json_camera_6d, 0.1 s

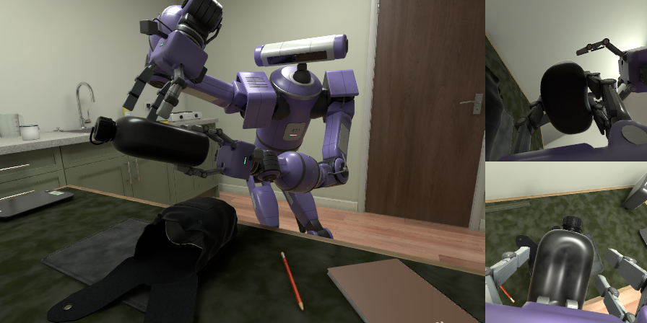R -185 -90 535, -41 90 -13, -59 -16 79, 128. L -123 -29 594, -77 -16 -62, 20 -98 1, 75. Camera 329, -3 -97 -22
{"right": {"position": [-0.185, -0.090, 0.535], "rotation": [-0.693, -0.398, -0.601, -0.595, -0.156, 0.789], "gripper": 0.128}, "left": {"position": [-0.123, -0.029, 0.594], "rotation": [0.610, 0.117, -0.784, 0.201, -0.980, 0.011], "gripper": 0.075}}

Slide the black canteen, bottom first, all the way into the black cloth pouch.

{"right": {"position": [-0.188, -0.093, 0.533], "rotation": [-0.675, -0.429, -0.600, -0.596, -0.162, 0.787], "gripper": 0.128}, "left": {"position": [-0.122, -0.030, 0.595], "rotation": [0.638, -0.068, -0.767, 0.089, -0.983, 0.162], "gripper": 0.065}}
